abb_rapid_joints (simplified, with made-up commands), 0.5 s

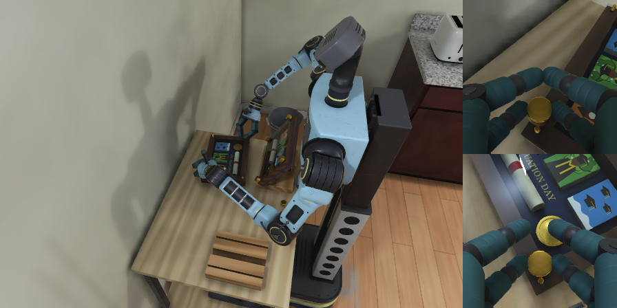R joints 58 86 -94 116 114 -31 23, 384 -248 88, 23 61 -76, 94 -35 0, 13, tips 19 -15 131, 19 15 131, -19 18 132, -19 -18 132. L joints 10 9 -28 96 -143 47 -119, 528 -20 89, 53 -65 -54, -77 -64 0, 0, tips 19 9 127, 19 -4 126, -19 -18 131, -19 18 130. Torso joints 741. Base. Camera 180 797 1089, 17 -66 -73, -97 -23 -2
T_ROB_R: MoveAbsJ [58.1,86.1,-94.4,116.1,113.6,-31.4,23.5], v10, fine, tool0;
T_ROB_R: g_MoveTo 13.5;
T_ROB_R: Set_thumb [18.6,-15.1,131.2];
T_ROB_R: Set_index [18.6,14.6,131.1];
T_ROB_R: Set_middle [-18.6,17.7,131.7];
T_ROB_R: Set_ring [-18.6,-17.8,131.9];
T_ROB_L: MoveAbsJ [9.6,9.3,-28.2,95.9,-142.7,47.2,-119.3], v10, fine, tool0;
T_ROB_L: g_MoveTo 0.0;
T_ROB_L: Set_thumb [18.6,9.1,127.5];
T_ROB_L: Set_index [18.6,-4.3,125.7];
T_ROB_L: Set_middle [-18.6,-17.7,130.7];
T_ROB_L: Set_ring [-18.6,17.5,130.4];
Set_torso [741.0];
Set_base [0.0,0.0,0.0];

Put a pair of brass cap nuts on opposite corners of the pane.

T_ROB_R: MoveAbsJ [56.3,87.0,-94.7,113.4,119.0,-31.4,15.9], v50, fine, tool0;
T_ROB_R: g_MoveTo 13.7;
T_ROB_R: Set_thumb [18.6,-15.2,131.7];
T_ROB_R: Set_index [18.6,14.5,131.3];
T_ROB_R: Set_middle [-18.6,-1.3,123.7];
T_ROB_R: Set_ring [-18.6,1.3,123.8];
T_ROB_L: MoveAbsJ [9.2,10.4,-28.3,95.6,-142.8,48.3,-118.9], v40, fine, tool0;
T_ROB_L: g_MoveTo 14.3;
T_ROB_L: Set_thumb [18.6,16.1,130.4];
T_ROB_L: Set_index [18.6,-14.8,129.4];
T_ROB_L: Set_middle [-18.6,-14.6,129.6];
T_ROB_L: Set_ring [-18.6,14.6,129.5];
